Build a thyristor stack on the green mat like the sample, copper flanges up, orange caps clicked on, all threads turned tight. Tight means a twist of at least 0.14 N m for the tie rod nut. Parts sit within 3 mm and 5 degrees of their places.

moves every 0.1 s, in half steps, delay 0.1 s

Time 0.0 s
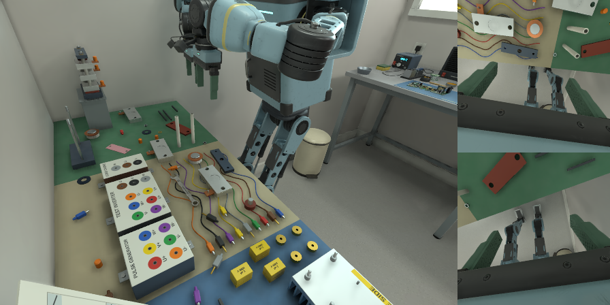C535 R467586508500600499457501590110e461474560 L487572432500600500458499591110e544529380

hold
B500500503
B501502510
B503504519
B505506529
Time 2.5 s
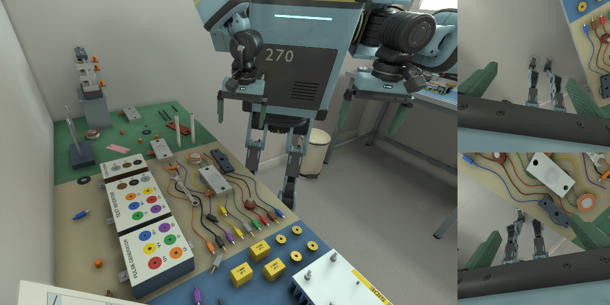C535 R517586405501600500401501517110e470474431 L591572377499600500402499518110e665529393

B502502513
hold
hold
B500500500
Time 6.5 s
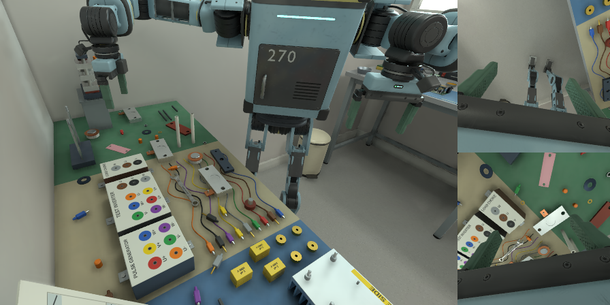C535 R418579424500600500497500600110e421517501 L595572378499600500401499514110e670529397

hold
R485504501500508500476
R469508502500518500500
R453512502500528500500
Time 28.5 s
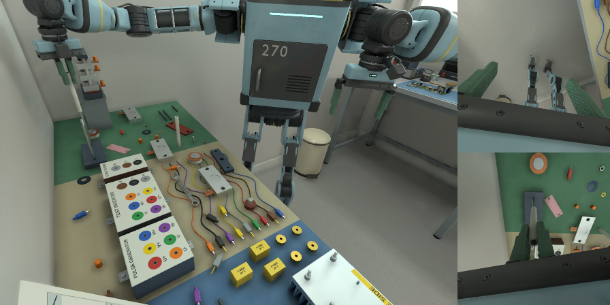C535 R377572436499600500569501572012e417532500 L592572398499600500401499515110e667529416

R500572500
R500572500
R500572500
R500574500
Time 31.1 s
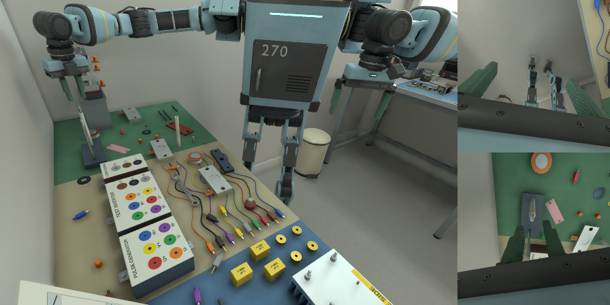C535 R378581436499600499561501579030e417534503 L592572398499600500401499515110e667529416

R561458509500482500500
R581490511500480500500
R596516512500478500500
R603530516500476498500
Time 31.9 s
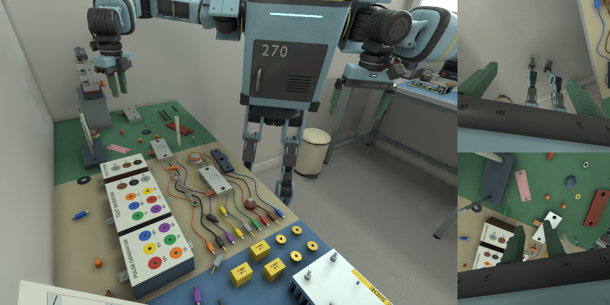C535 R416582441499600499531501595030e417517517 L592572398499600500401499515110e667529416

R601538515500476498500
R601536515500476498500
R601536515500476498500
R598536513498478498500
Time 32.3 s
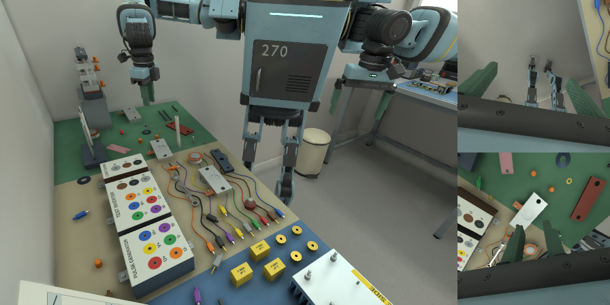C535 R438590444499600500513501599030e417518517 L592572398499600500401499515110e667529416

R592534511500480498500
R573526512500484498500
R549516508500488500500
R524508503
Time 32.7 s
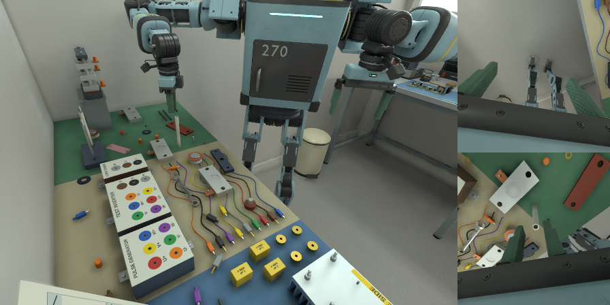C535 R456596447500600499499501600030e417526512 L592572398499600500401499515110e667529416

R506502501500498498500
R500500500
R500500500500500500500
hold
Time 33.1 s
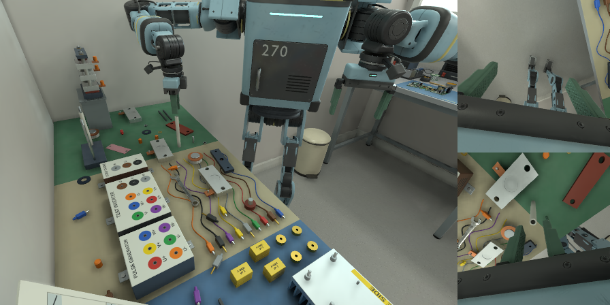C535 R458597447500600499497501600030e417528511 L592572398499600500401499515110e667529416

R500504500
R498520500
R498538500
R500552498
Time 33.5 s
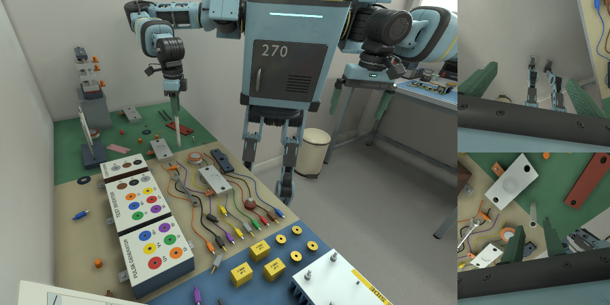C535 R458600447500600499498501600030e417529511 L592572398499600500401499515110e667529416

R500558500
R500544500
R500526500
R500512500
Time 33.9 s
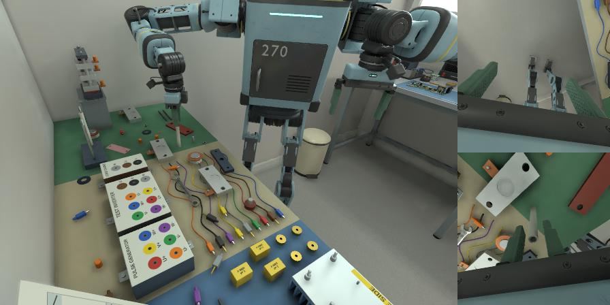C535 R458610447500600499498501600030e417534509 L592572398499600500401499515110e667529416

hold
R500500500
R500500500500500500470
hold
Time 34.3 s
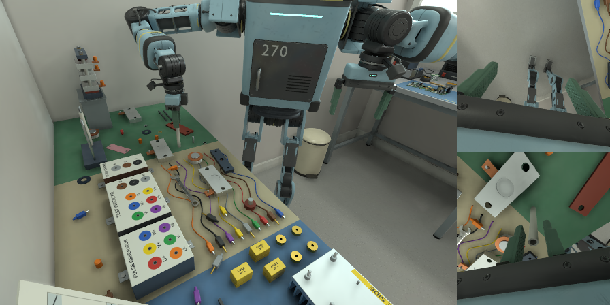C535 R458611447500600499498501600030e417535509 L592572398499600500401499515110e667529416

hold
hold
hold
hold
R500478500
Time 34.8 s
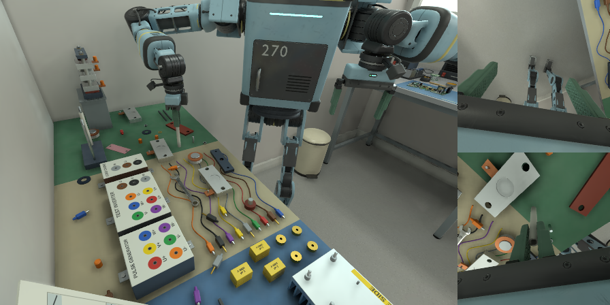C535 R458611447500600499498501600012e417534509 L592572398499600500401499515110e667529416

R500456498
R497438497
R487432495
R465432482
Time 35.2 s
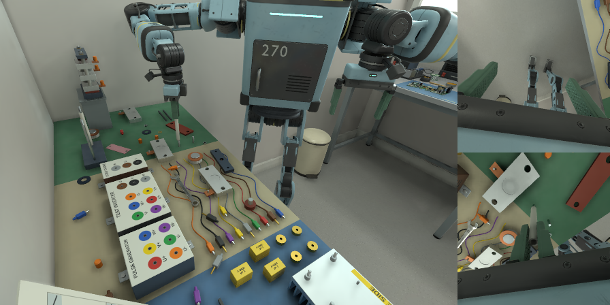C535 R457601446500600499498501600012e417531510 L592572398499600500401499515110e667529416

R443436471
R427446466
R422454463
R419460460
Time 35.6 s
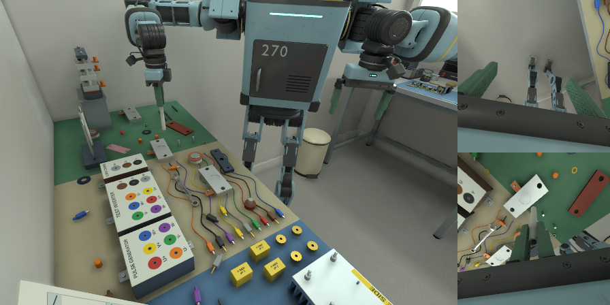C535 R444588440500600499498501600012e417525512 L592572398499600500401499515110e667529416

R417462458
R415464459
R415464459
R415462459
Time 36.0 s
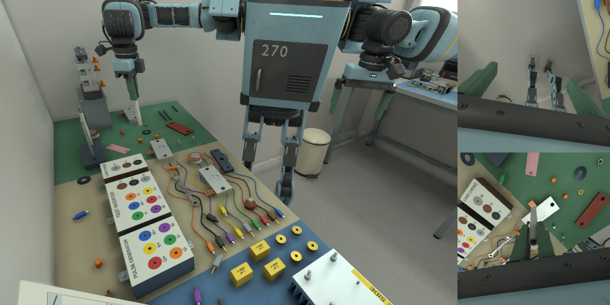C535 R426579432501600499498501600012e416527509 L592572398499600500401499515110e667529416

R417464460
R415464457e507526448
R415464457
R419464460
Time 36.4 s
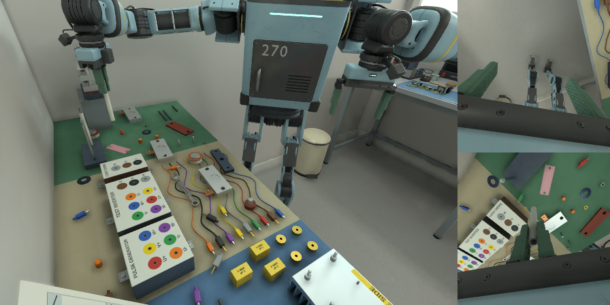C535 R407571423501600499498501600012e417534499 L592572398499600500401499515110e667529416

R426468464
R443474471
R461482479
R480492490
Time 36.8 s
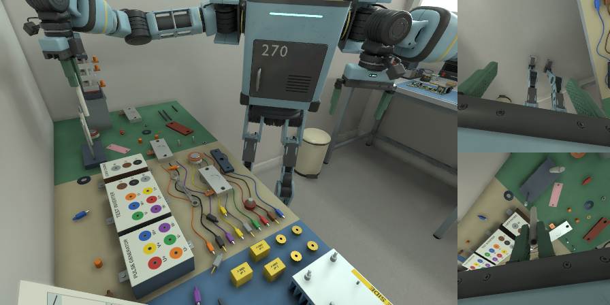C535 R393565416501600499498501600012e420535485 L592572398499600500401499515110e667529416

hold
hold
hold
R500502492
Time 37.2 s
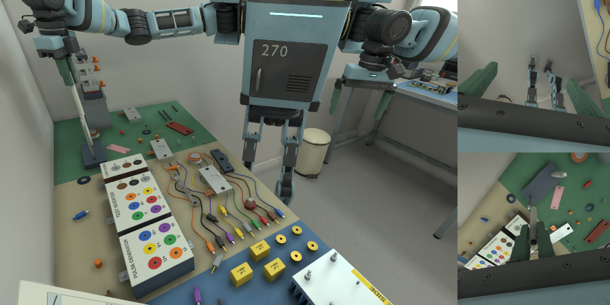C535 R391564415500600499498501600012e421535482 L592572398499600500401499515110e667529416

R499506485
R499508484500500502500
R501506488
R501504494
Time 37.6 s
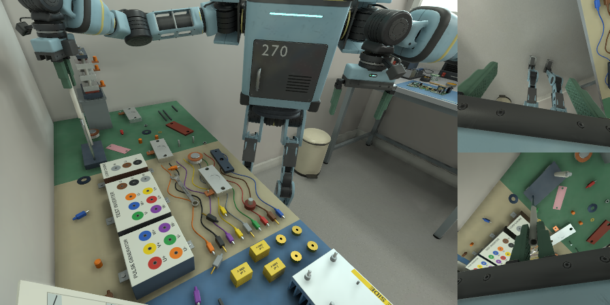C535 R391565413499600499498501600012e422535480 L592572398499600500401499515110e667529416

R500504498
R500508500
R500512500
R498514500
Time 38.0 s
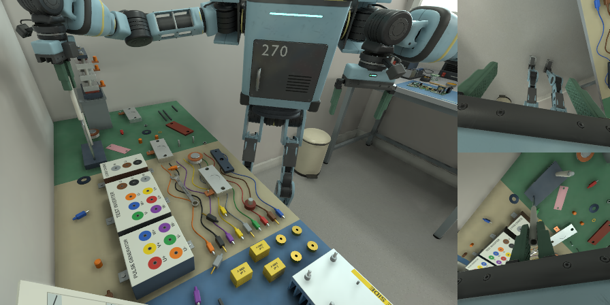C535 R391567412499600499498501600012e422536479 L592572398499600500401499515110e667529416

R500512500
R500506500
hold
hold
hold
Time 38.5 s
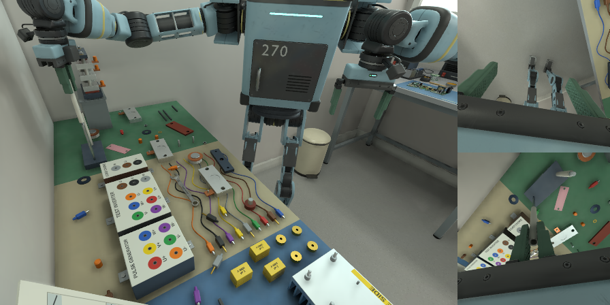C535 R391569412499600499498501600012e422536480 L592572398499600500401499515110e667529416

R500516500
R500536500
R500554500
R500574500
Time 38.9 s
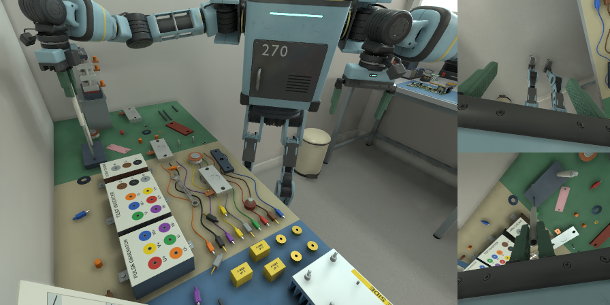C535 R391571412499600498498502600012e422537481 L592572398499600500401499515110e667529416

R498606498
R495618495
R496576499
R502566502
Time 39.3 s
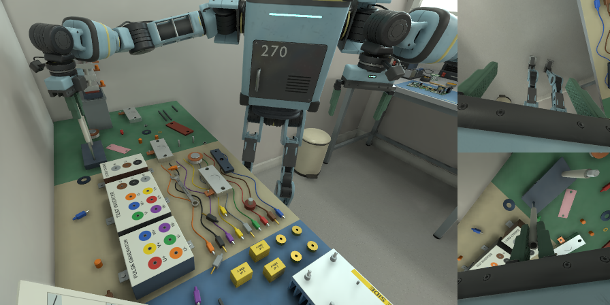C535 R391590412500600500498500600012e422543482 L591572397500600500401500515110e667529416

R502568500498500502500
R498566498
R498546498
R500524500
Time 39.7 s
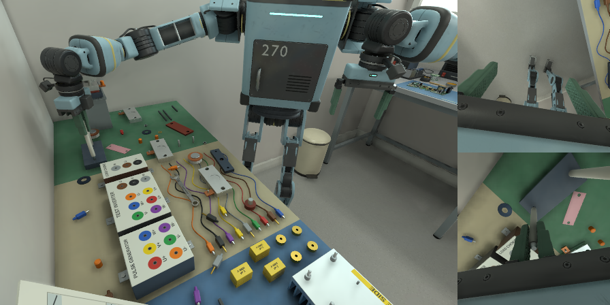C535 R391604412500600499498501600012e424548483 L591572398499600500401499515110e667529416

R500510500
Re498494500
hold
hold
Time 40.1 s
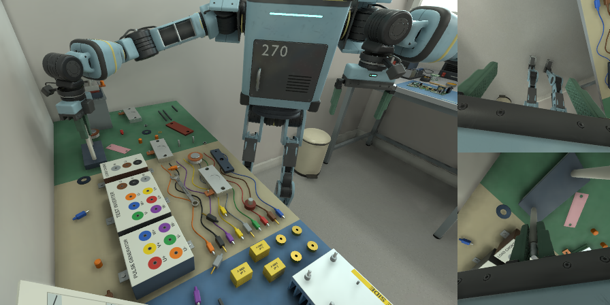C535 R391606412499600499498501600012e424549483 L592572398499600500401499515110e667529416

hold
R500500500500500500512
hold
hold
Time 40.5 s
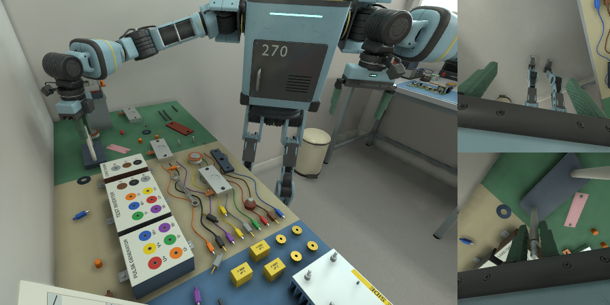C535 R391606412499600498498502600024e424549483 L592572398499600500401499515110e667529416

hold
hold
hold
hold
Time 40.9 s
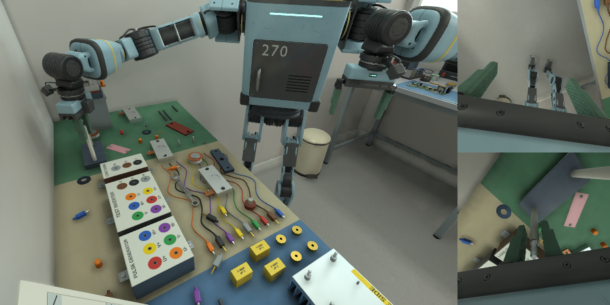C535 R391606412500600498498502600024e424549483 L592572398499600500401499515110e667529416

R500480500
R500458500
R502432500500502500500
R507420504500504500540
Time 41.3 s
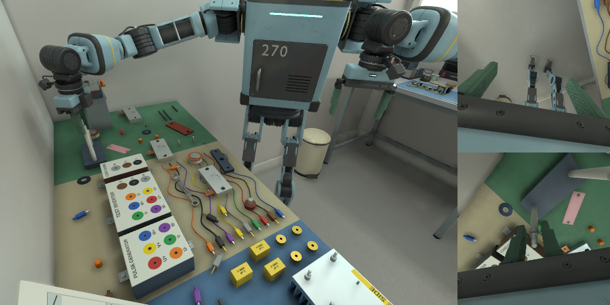C535 R391600412499600499498501600024e423547483 L592572398499600500401499515110e667529416

R516420512500504500500
R530432521500504500500
R546450532500506500500
R561470542500506498500
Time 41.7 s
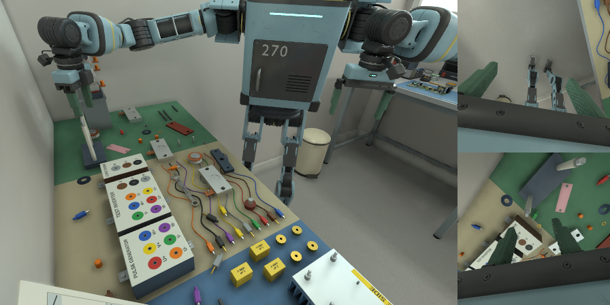C535 R396583415499600498501502600063e421542487 L592572398499600500401499515110e667529416

R568488545500506498500
R568502545500506498500
R554506536
R536506524500502498500
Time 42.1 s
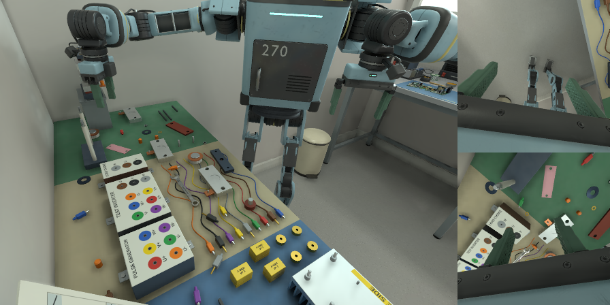C535 R410581425499600498505502600064e417536501 L592572398499600500401499515110e667529416

R518504510
hold
R500502500
hold
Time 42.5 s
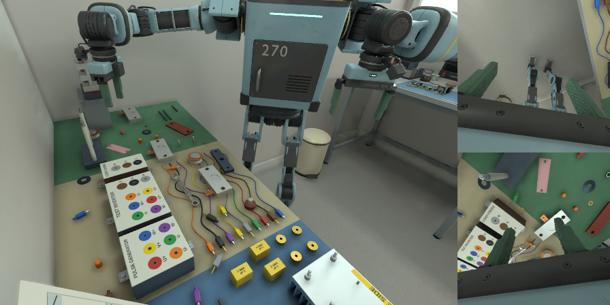C535 R414582427500600498506502600064e417533504 L592572398499600500401499515110e667529416

B500501499
B501504493
B504509481
B508515468
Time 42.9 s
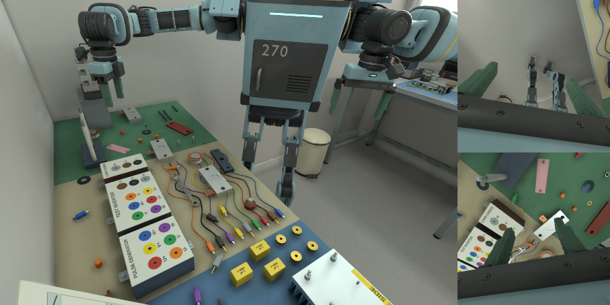C535 R413582429500600498507502600064e418533505 L591572397500600500401500517110e667529415

B511521456
B514526446
B516530438
B517532434
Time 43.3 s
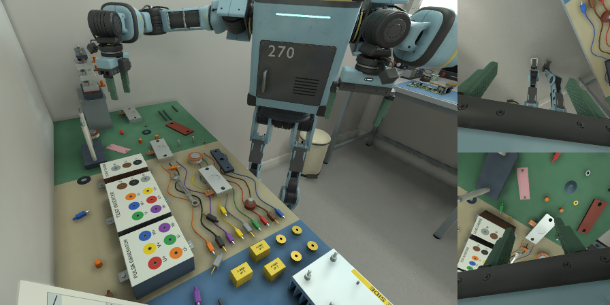C535 R413582444500600498522502598064e427533518 L584572387500600500405500531110e662529397

B517533431
B517533432
B516531436
B515528442
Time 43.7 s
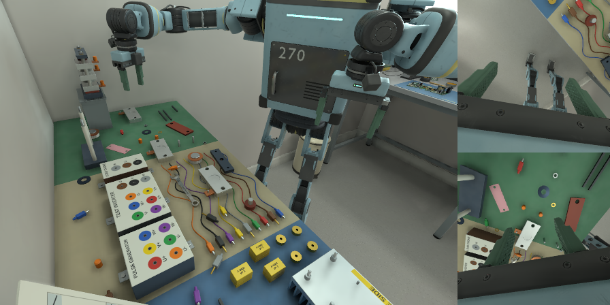C535 R418582465499600498541502591064e446533535 L573572375499600500413499549110e652529369

B513524450
B509518462
B506512474
B503505487
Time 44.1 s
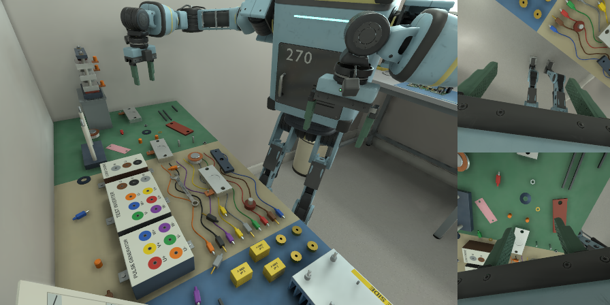C535 R423582479499600499553502584064e462533545 L564572368500600501421499561110e640529349

hold
hold
hold
hold
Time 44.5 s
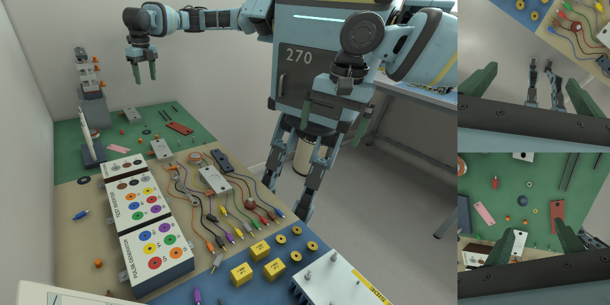C535 R423582481499600499555502584064e464533547 L563572368500600500422500562110e637529347

hold
hold
hold
R512518501
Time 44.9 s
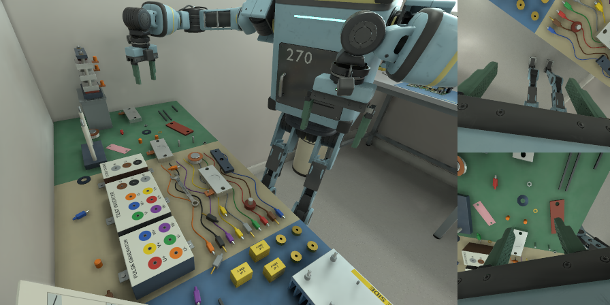C535 R423582481499600499555502584064e464533547 L563572368500600500422499562110e637529347

R526538502500502500500
R538558502500504500500
R548572504500506500500
R554580505500506500500
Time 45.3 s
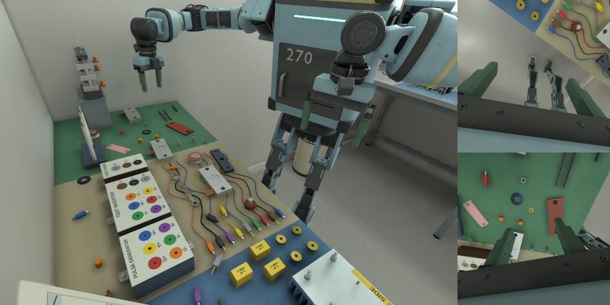C535 R429592481499600499556501583064e465532549 L563572368499600500422499562110e637529347

R556582504500506500500
R554580503500506498500
R554582503498504498500
R553578503498504500500
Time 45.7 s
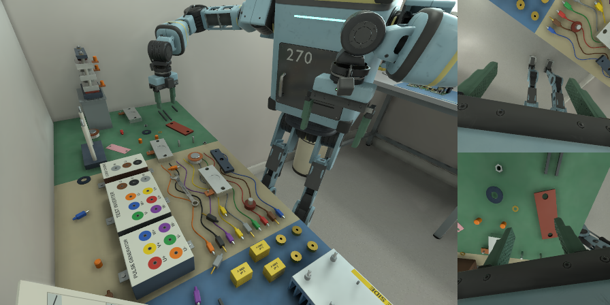C535 R441610482500600499560501580064e467532552 L563572368500600500422499562110e637529347

R551572503500506500500
R536554502
R524536501500502500500
R512518501
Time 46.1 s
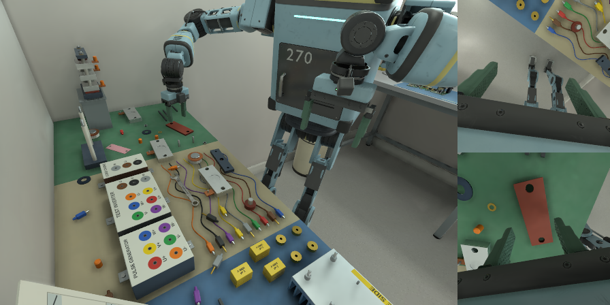C535 R451624482500600499562501578064e467536551 L563572368500600500422499562110e637529347

hold
hold
hold
R500516500
R500534500
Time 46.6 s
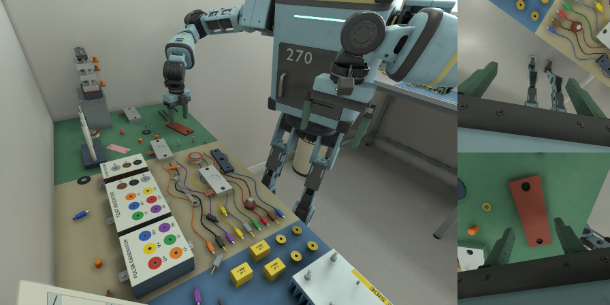C535 R452625482500600499563501578064e467538551 L563572368499600500422499562110e637529347

R502544500
R500542500
R500534500
R500522500
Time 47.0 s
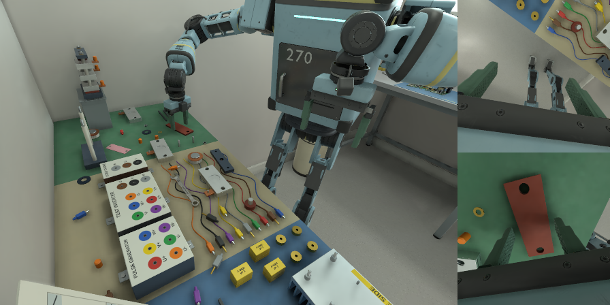C535 R452633482500600499563501578064e468543550 L563572368500600500422499562110e637529347

hold
R500506502500500500460
R500506502500500500460
R502506500500500500460
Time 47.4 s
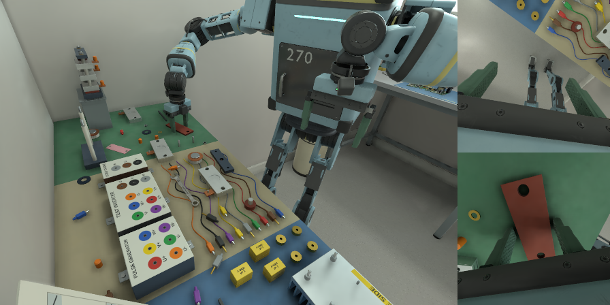C535 R452636482500600499563501578054e468545549 L563572368499600500422499562110e637529347

R502506500500500500490
R502506500500500500490
R502506500500500500490
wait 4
R498482498500502500500
R495454493500504500500
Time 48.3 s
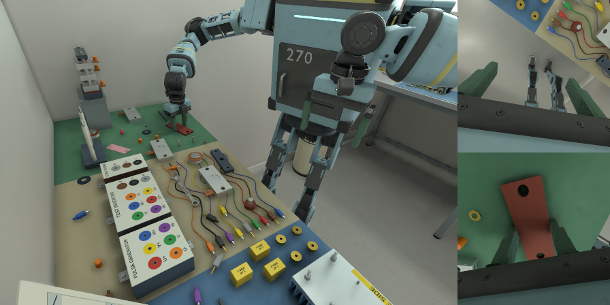C535 R452635482500600499563501578049e468545549 L563572368500600500422499562110e637529347

R484422480500506500500
R478404471500508498500
R473398466500510500500
R471400463500510500500
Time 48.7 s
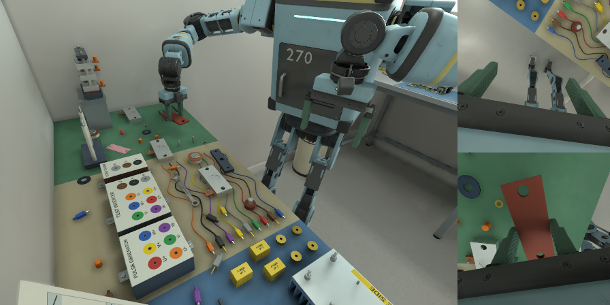C535 R448618478500600499567501574049e467540550 L563572368499600500422499562110e637529347

R471402463500508500500
R471402463500508500500
R473404466500510500500
R472410467500510500500e484508462
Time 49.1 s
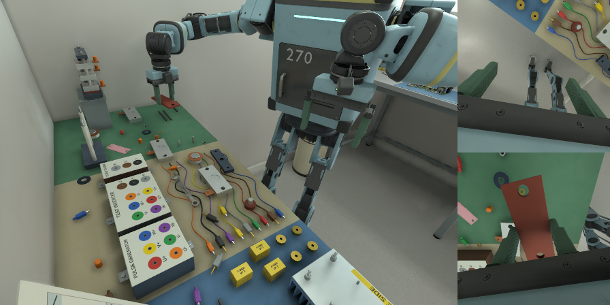C535 R442596470500600499572501570049e464540545 L563572368500600500422499562110e637529347

R479430473500506500500e485504464
R486452481500504500500
R491476492
hold
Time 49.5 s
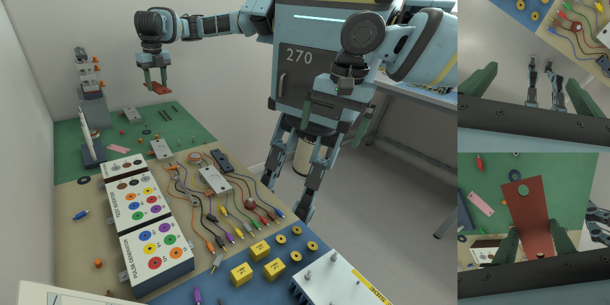C535 R438582465500600499575501566049e461541538 L563572368500600500422499562110e637529347

hold
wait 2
B501499500
B508497500
B522492499
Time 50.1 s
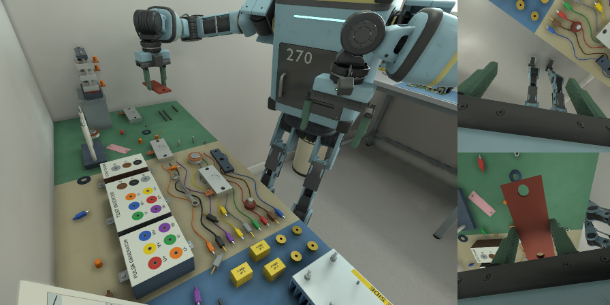C535 R437582465500600499575501566049e461541538 L563572368499600500422499562110e637529347

B536487499
B546483498
R493506494 B550482498
B548483498
